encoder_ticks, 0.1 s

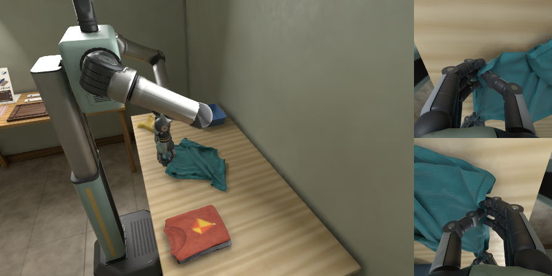R joints 62 13 -115 109 -69 -36 6, 272 -31 63, 1 0 -100, -100 0 -1, 0, tips 0 -6 142, 23 5 145, 0 12 147, -23 5 144. L joints 64 33 -117 117 -60 -39 -14, 288 139 61, 2 -1 -100, 100 -4 2, 0, tips 0 5 143, 23 -5 144, 0 -13 147, -23 -5 144. Torso joints 917. Base. Camera 134 -1022 897, 28 77 -57, 94 -34 0
2758,2195,742,3292,1264,1635,2112,0,0,-6,142,23,5,145,0,12,147,-23,5,144,2778,2424,715,3379,1368,1609,1891,0,0,5,143,23,-5,144,0,-13,147,-23,-5,144,917,0,0,2048

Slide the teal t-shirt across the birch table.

2805,2199,755,3330,1235,1678,2149,0,0,1,140,23,4,145,0,2,144,-23,3,144,2813,2425,737,3416,1309,1641,1950,0,0,-1,140,23,-3,144,0,-3,144,-23,-4,144,916,0,0,2048
